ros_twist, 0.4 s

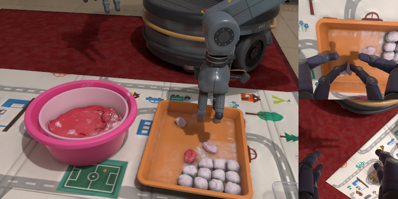R 477 -122 280, 0 0 -100, 0 100 0, 151, tips 22 -87 176, 22 87 176, -22 87 176, -22 -87 176. L 446 449 71, 0 0 -100, 72 69 0, 47, tips 22 34 156, 22 -33 155, -22 -11 176, -22 11 176. Camera 995 891 593, -49 -66 -56, -80 59 1

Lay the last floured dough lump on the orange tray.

right_twist: {linear: {x: 0.000, y: 0.000, z: 0.000}, angular: {x: 0.00, y: 0.00, z: 0.00}}
right_gripper: {position: 0.151}
right_thumb: {thumb_x: 0.000, thumb_y: 0.000, thumb_z: 0.000}
right_index: {index_x: 0.000, index_y: 0.000, index_z: 0.000}
right_middle: {middle_x: 0.000, middle_y: 0.000, middle_z: 0.000}
right_ring: {ring_x: 0.000, ring_y: 0.000, ring_z: 0.000}
left_twist: {linear: {x: -0.006, y: 0.004, z: -0.084}, angular: {x: 0.00, y: -0.01, z: 0.01}}
left_gripper: {position: 0.047}
left_thumb: {thumb_x: 0.000, thumb_y: 0.000, thumb_z: 0.000}
left_index: {index_x: 0.000, index_y: 0.000, index_z: 0.000}
left_middle: {middle_x: 0.000, middle_y: 0.000, middle_z: 0.000}
left_ring: {ring_x: 0.000, ring_y: 0.000, ring_z: 0.000}
